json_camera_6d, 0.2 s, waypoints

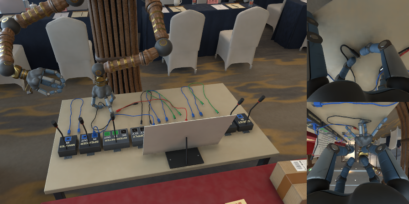R -543 -95 1371, 86 29 43, 20 -95 24, 38, tips 0 -29 179, 29 0 179, 0 28 179, -28 0 179. L -329 32 1571, 0 80 60, 83 -33 44, 24, tips 0 21 163, 140 0 163, 0 -22 163, -146 0 157. Base. Camera 965, 0 -80 -60
{"right": {"position": [-0.543, -0.095, 1.371], "rotation": [-0.475, 0.122, 0.871, 0.201, -0.949, 0.242], "gripper": 0.038, "thumb": [0.000, -0.029, 0.179], "index": [0.029, 0.000, 0.179], "middle": [0.000, 0.028, 0.179], "ring": [-0.028, 0.000, 0.179]}, "left": {"position": [-0.329, 0.032, 1.571], "rotation": [-0.551, -0.500, 0.668, 0.835, -0.328, 0.443], "gripper": 0.024, "thumb": [0.000, 0.021, 0.163], "index": [0.140, 0.000, 0.163], "middle": [0.000, -0.022, 0.163], "ring": [-0.146, 0.000, 0.157]}, "base": [0.000, 0.000, 0.000]}

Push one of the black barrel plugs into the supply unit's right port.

{"right": {"position": [-0.543, -0.095, 1.371], "rotation": [-0.475, 0.121, 0.872, 0.201, -0.949, 0.241], "gripper": 0.038, "thumb": [0.000, -0.029, 0.179], "index": [0.029, 0.000, 0.179], "middle": [0.000, 0.029, 0.179], "ring": [-0.029, 0.000, 0.179]}, "left": {"position": [-0.329, 0.032, 1.571], "rotation": [-0.551, -0.500, 0.668, 0.835, -0.328, 0.443], "gripper": 0.014, "thumb": [0.000, 0.017, 0.163], "index": [0.146, 0.000, 0.157], "middle": [0.000, -0.017, 0.162], "ring": [-0.146, 0.000, 0.157]}, "base": [0.000, 0.000, 0.000]}
